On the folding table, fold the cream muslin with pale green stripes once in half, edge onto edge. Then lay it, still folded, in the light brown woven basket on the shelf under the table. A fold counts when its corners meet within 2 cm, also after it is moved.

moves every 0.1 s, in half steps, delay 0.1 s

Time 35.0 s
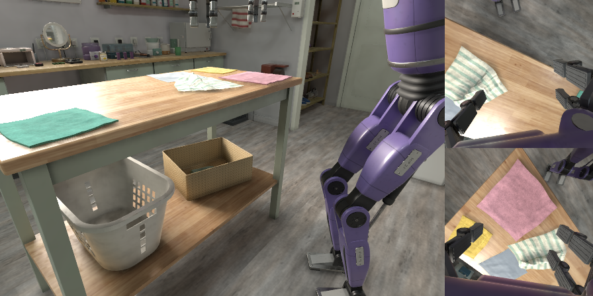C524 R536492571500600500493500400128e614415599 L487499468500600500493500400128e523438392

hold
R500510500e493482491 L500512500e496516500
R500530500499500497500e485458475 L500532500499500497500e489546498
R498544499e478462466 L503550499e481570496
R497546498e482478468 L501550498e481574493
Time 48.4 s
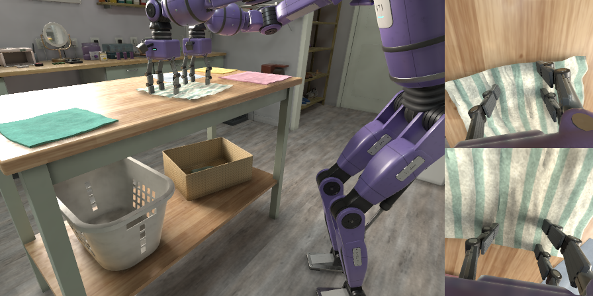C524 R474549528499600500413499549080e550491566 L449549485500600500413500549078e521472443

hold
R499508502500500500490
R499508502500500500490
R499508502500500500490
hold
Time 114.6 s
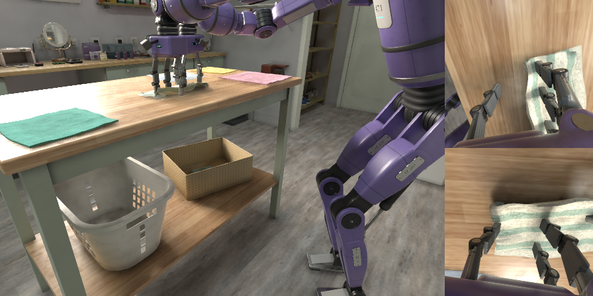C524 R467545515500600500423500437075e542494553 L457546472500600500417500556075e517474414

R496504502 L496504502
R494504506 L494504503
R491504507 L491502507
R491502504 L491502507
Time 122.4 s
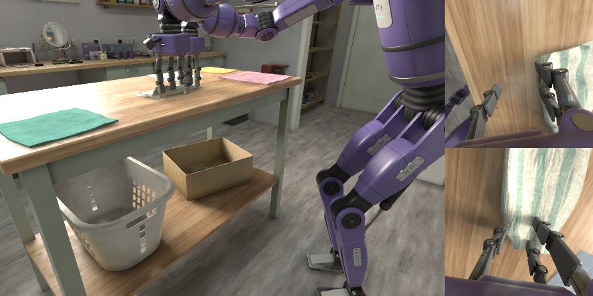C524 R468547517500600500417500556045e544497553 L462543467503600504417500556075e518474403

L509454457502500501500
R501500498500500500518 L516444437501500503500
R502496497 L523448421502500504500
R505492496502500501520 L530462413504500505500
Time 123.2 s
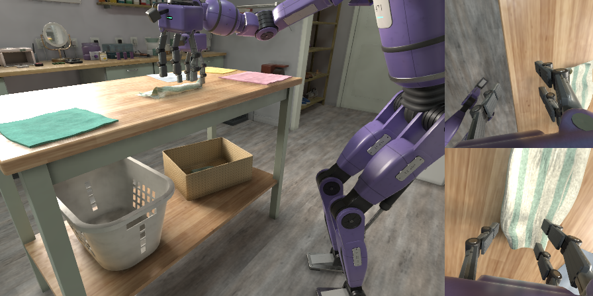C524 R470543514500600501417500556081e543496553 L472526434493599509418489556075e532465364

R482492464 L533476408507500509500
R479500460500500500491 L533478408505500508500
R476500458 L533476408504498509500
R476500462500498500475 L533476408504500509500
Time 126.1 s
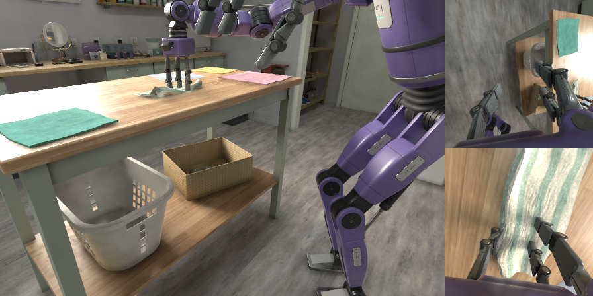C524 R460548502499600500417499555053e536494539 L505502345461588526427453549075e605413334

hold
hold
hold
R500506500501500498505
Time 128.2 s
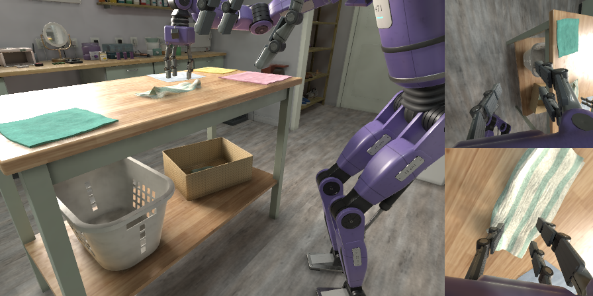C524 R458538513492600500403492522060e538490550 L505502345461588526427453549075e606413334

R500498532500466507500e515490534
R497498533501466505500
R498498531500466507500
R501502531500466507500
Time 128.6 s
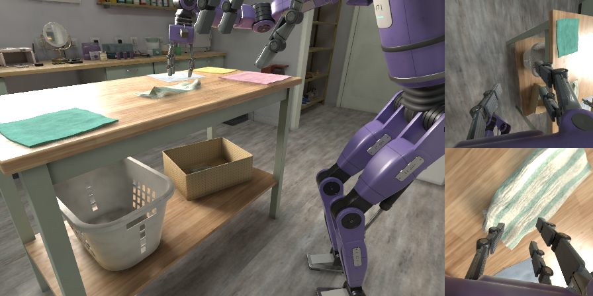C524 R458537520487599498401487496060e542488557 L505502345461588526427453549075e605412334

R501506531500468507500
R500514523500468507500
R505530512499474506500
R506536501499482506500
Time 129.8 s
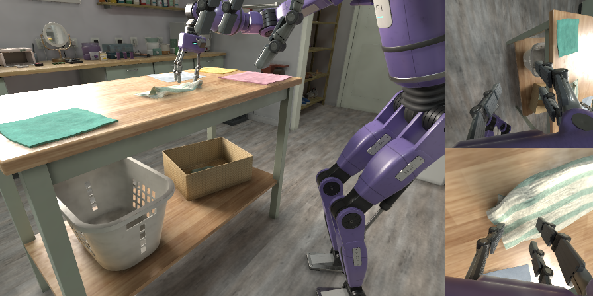C524 R463545523481598492409479465060e550493565 L505502345461588526427453549075e605412334

hold
hold
R498500499501494498500
R497498498502486497500
R497496498503478495500
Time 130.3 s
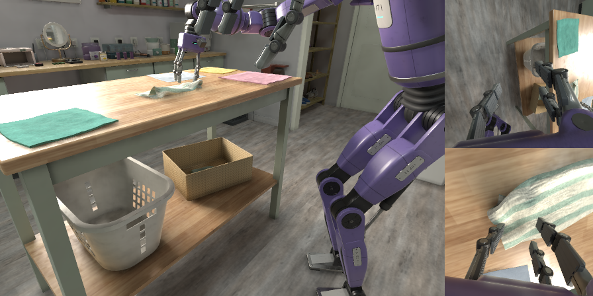C524 R462544523482598492410481460060e549493564 L505502345461588526427453549075e605412334

R498496496507472492500
R496496495507468492500
R495496497505468491500
R497496498505470491500
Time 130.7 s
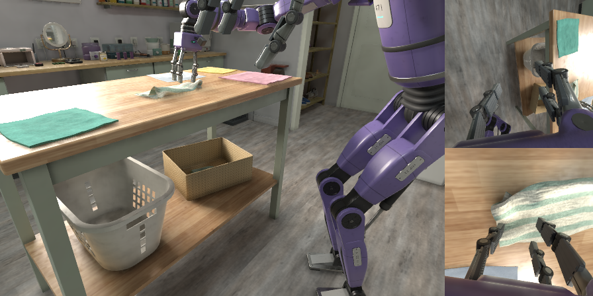C524 R462544522490599493421488440060e545489560 L505502345461588526427453549075e605412334

R498498496507470492500
R499502495510468492500
R500506496510470492500
R500514496507478492500
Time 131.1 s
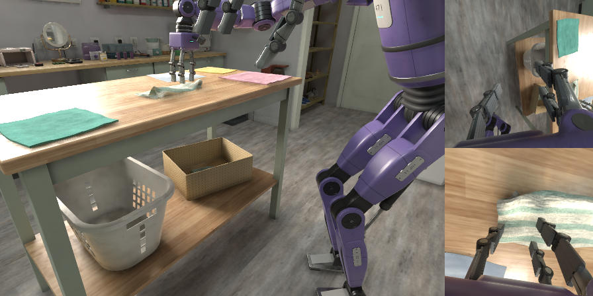C524 R461544521498600498437497422060e540486556 L505502345461588526427453549075e605412334

R502518497505484496500
R501514498
R500510500
hold
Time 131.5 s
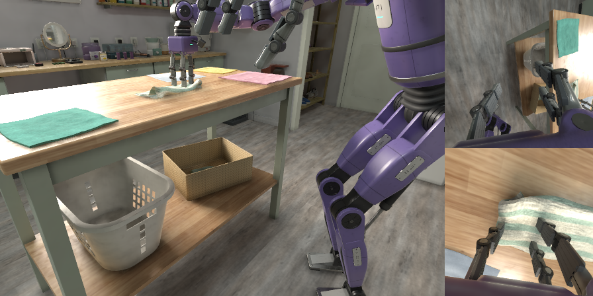C524 R461547521500600500443500418060e539487554 L505502345461588526427453549075e606412334

hold
hold
R502502501
R502504501
R500506500
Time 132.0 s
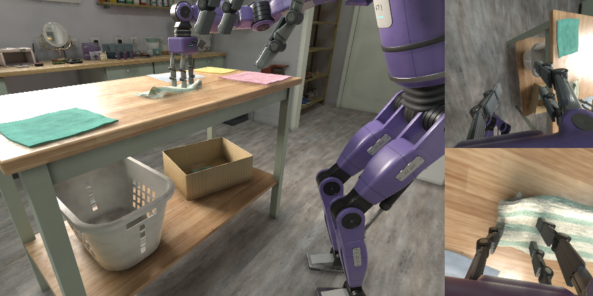C524 R462548521500600500443500418060e540487554 L505502345461588526427453549075e605412334

R500508500
R500508500
hold
hold
R500508500500500500496
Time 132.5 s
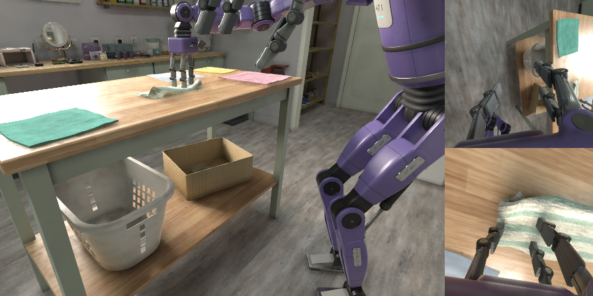C524 R461548521500600500443500418060e539487553 L505502345461588526427453549075e605412334

R501508503
R501508503500500500490
R502508504500500500490
R502508504500500500490
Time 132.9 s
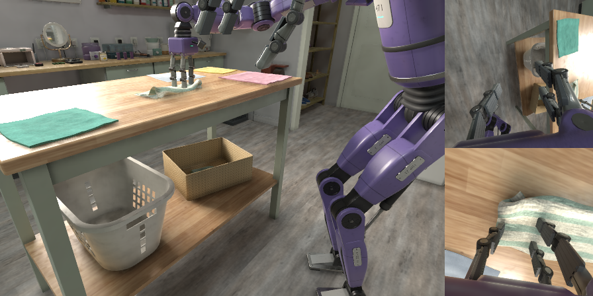C524 R462547521499600501443500418050e540487554 L505502345461588526427453549075e605412334

R502508504498500499497
R502508504498500499493
R502508504
R504510505500500500490
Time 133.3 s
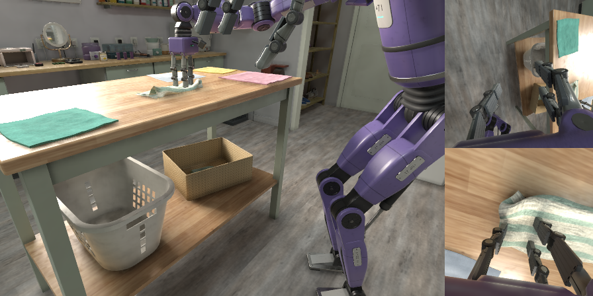C524 R462547521500600500443500418044e540487554 L505502345461588526427453549075e605412334

hold
R502508501500500500496
R502508504
R502508504498500499496
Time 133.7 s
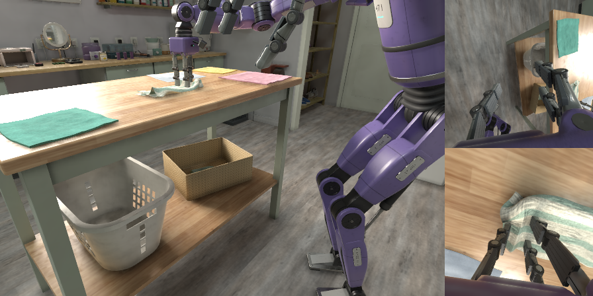C524 R462547522499600500443500418035e540487555 L505502345461588526427453549075e605412334

hold
R502508504500500500496
hold
R503508502500500500495
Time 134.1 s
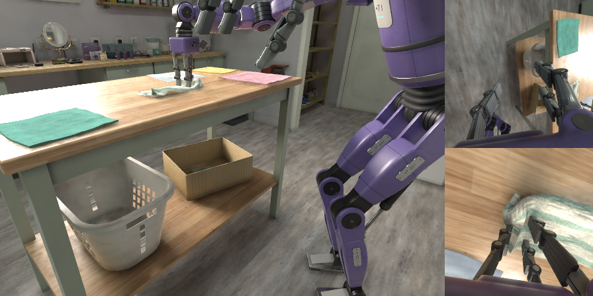C524 R463547522499600500443500418027e541487555 L505502345461588526427453549075e605412334

R502508504
R502508504500500500496
hold
R502506501500500500496
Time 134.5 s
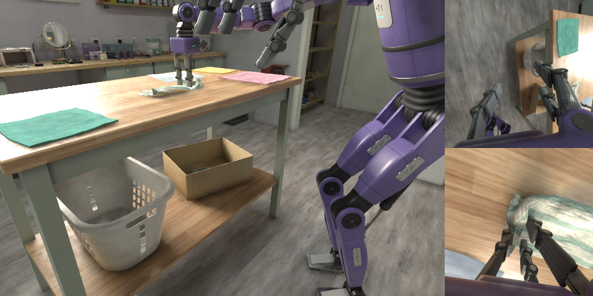C524 R463548523499600500443500418018e541488556 L505502345461588526427453549075e605412334

R502508504
R502506504498500499493
R502508504499500497493
hold
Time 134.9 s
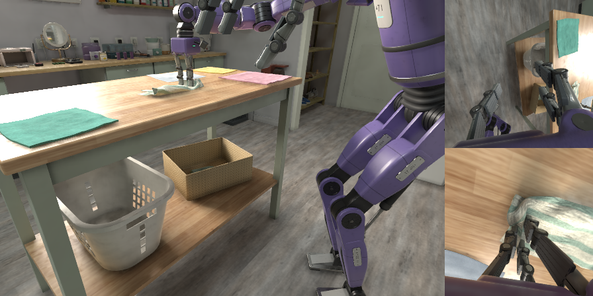C524 R463548524500600500443500418004e541488556 L505502345461588526427453549075e605412334

R502506501500500500495
hold
hold
hold
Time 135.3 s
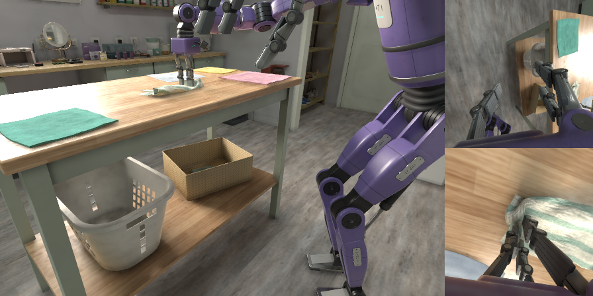C524 R463548524500600500443500418004e541488557 L505502345461588526427453549075e605412334

hold
R500506500
hold
hold
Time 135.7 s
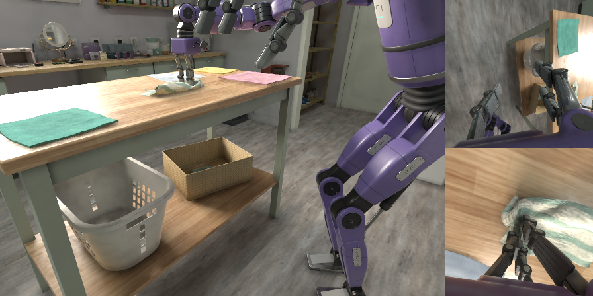C524 R463548524499600500443500418000e541488556 L505502345461588526427453549075e605412334

R500506500500500500514
hold
R498506499500500500522
R496506495
R495506492501500498527
hold
R498510496500500500509
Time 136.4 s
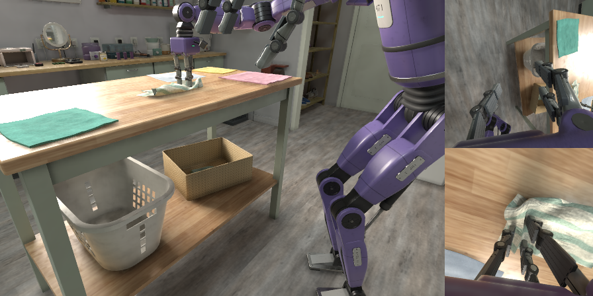C524 R463548523500600500443500418029e540488555 L505502345461588526427453549075e605412334

R498510496
R498510496500500500509
R496508495
R495508497500500500509
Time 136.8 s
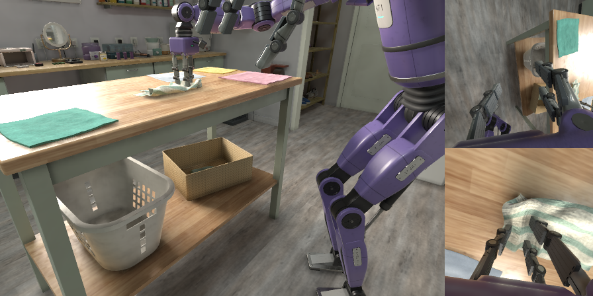C524 R462548522499600500443500418044e540488554 L505502345461588526427453549075e605412334

R495508497
R495508497501500498508
R494508499
R493506496500500500508
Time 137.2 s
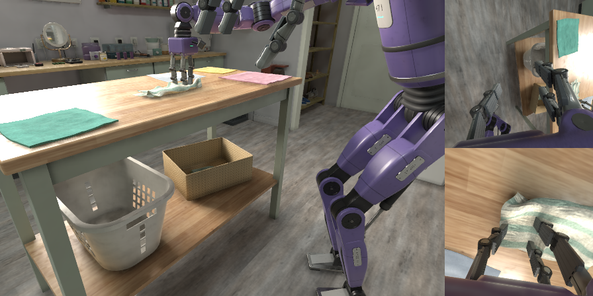C524 R461548521500600501443500418060e539487553 L505502345461588526427453549075e605412334

R494506499
R494504499500500500509
R494504499
R493504496
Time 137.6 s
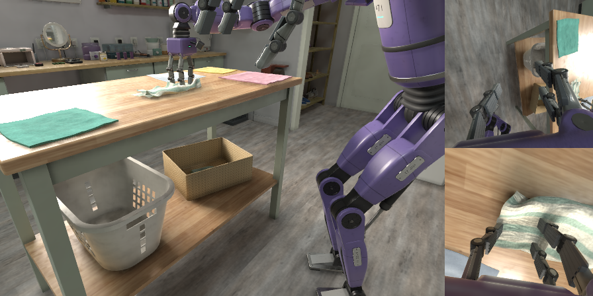C524 R460548521500600501443500418077e538487551 L505502345461588526427453549075e605412334

R495504497
R496504495
hold
R499506497
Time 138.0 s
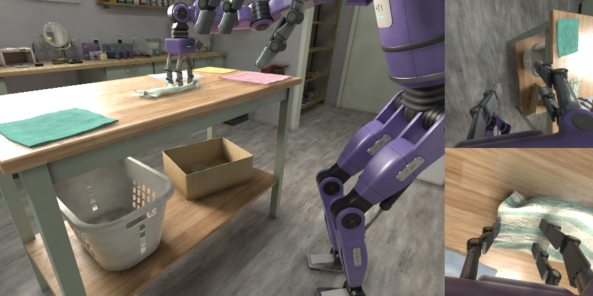C524 R459548520500600501443500418077e537487550 L505502345461588526427453549075e606412334

hold
hold
L493502512
L485506526499500497500
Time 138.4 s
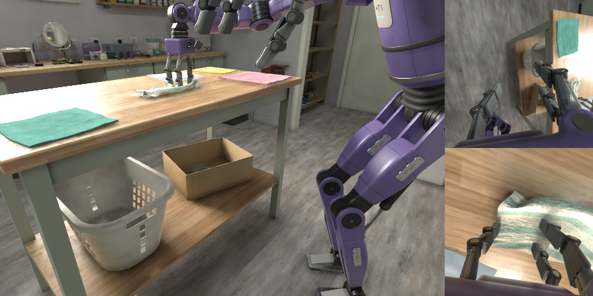C524 R459548520500600501443501418078e537487550 L505502345461588526427453549075e605413334

L471508550497500494500
L460512572495500492500
L454514586495500492500
L450514593495500492500
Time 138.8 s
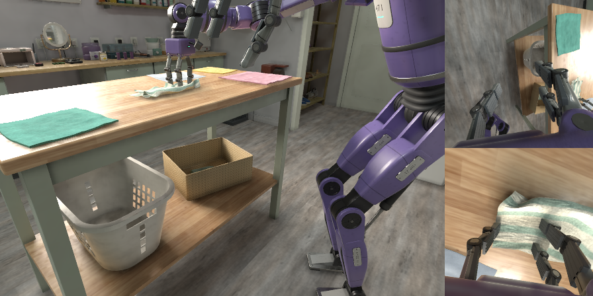C524 R459548520500600501443501418078e537487550 L498504358465591524425458551075e595418332

L446516596495500492500
L445516597495500492500
L445514597494500494500e406592505
L448514597494500494500e402578521
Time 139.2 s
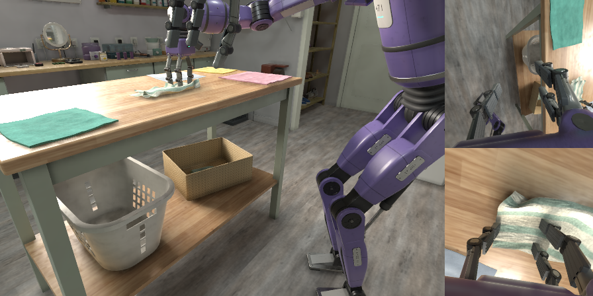C524 R459548520500600501443501418078e538487550 L487508379471594520422465552075e576439331

L447514598495500492500
L448516597495500492500
L448516597495500492500
L448516597495500492500
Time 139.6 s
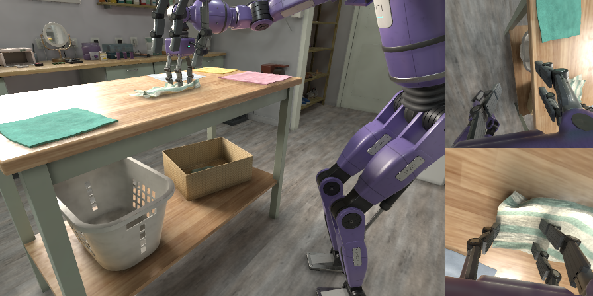C524 R459548520500600501443501418078e538487550 L475511401477596516420472554075e553454341

L448516597494500494500
L448516597494500494500
L448516597495500492500
L448516597495500492500
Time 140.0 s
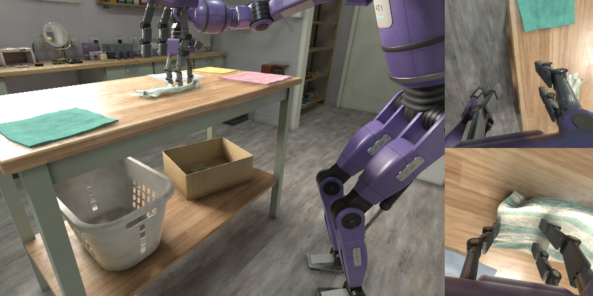C524 R459548520500600501443501418078e538487550 L463514423483598512419479555075e533461361

L449516595496500495500
L450520596496500495500
L453526595496500495500
L456532597498500496500
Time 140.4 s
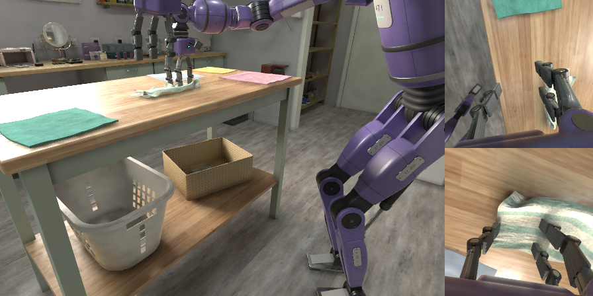C524 R459548520500600501443501418078e538487550 L452518444489599508418486555075e520464387

L461540593
L466546589499500502500
L474546575
L481540561
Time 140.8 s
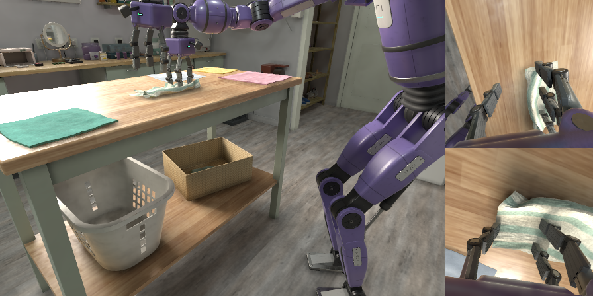C524 R459548520500600501443501418078e537487550 L445527465491599506418489555075e516467411

L486530540
L491518523
L493508508
L497504501
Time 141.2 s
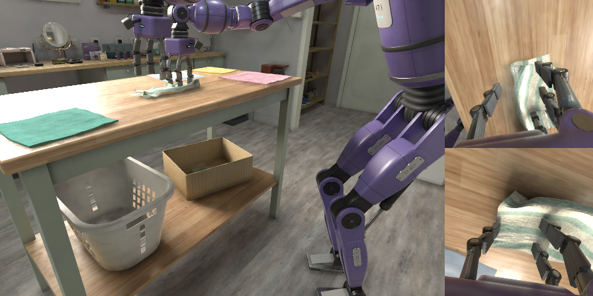C524 R459548520500600501443501418078e537487550 L442532473490599506418488555075e516468419

hold
hold
hold
hold
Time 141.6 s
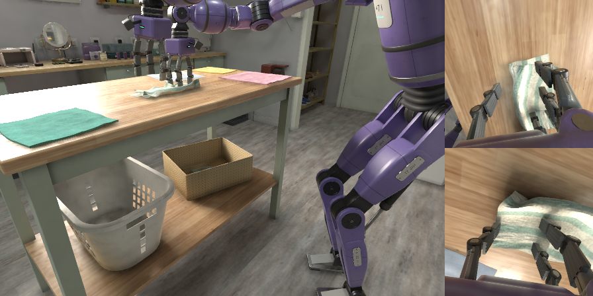C524 R459548520500600501443501418078e537487550 L442532473490599507418488555075e516468419

L498502499
L496502500
hold
hold
hold
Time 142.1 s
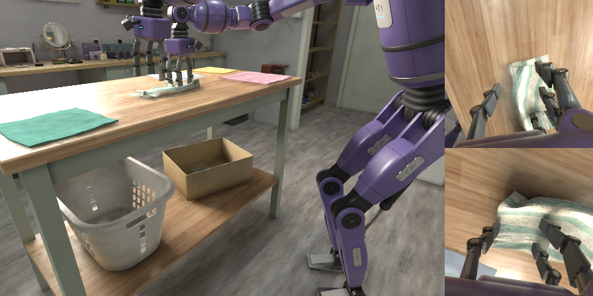C524 R459548520500600501443501418078e537487550 L442532473490599507418488555075e516468419

L500508507499500497500
L501518514498500496500
R500506500 L503532527496500495500
L501542533497500494500
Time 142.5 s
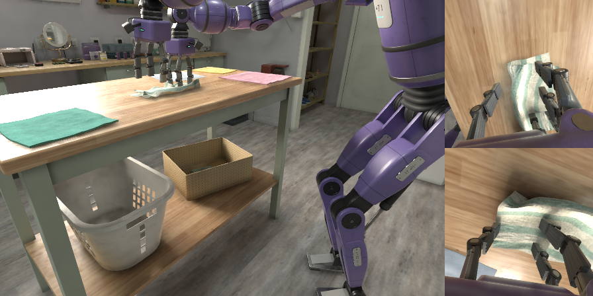C524 R459548520500600501443501418078e537487550 L442536476493600505417491556075e517469426

L501548526497500494500
L503546511496500495500
L505536496
L505522487497500501500
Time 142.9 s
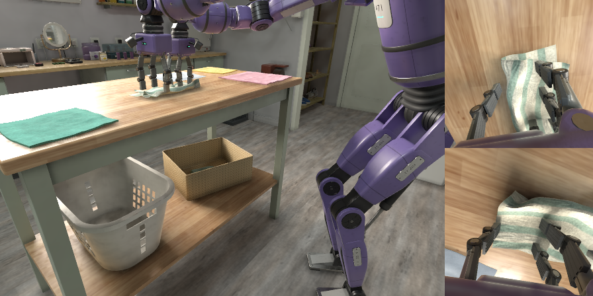C524 R459548520500600501443500418078e537487550 L443546479497600503417496556075e520471440

R499506497 L505512480
L507504481
L507500481
R500506500 L507500481
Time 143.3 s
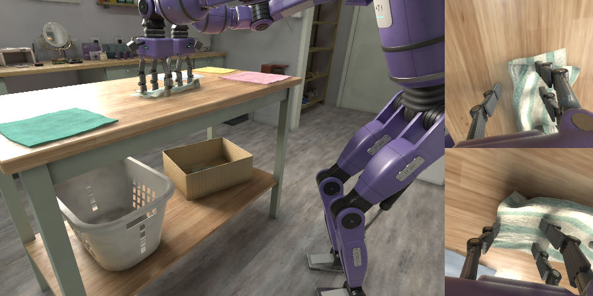C524 R459548520500600501443501418078e537487550 L445547475496600502417496556075e518473430

L507502481
L506502482
L504500489
L503500495
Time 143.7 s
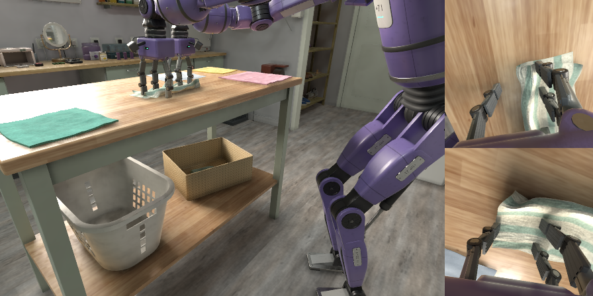C524 R459548520500600501443501418078e537487550 L446547472496600502417496556075e517474423

hold
hold
hold
L499502497
L500502493
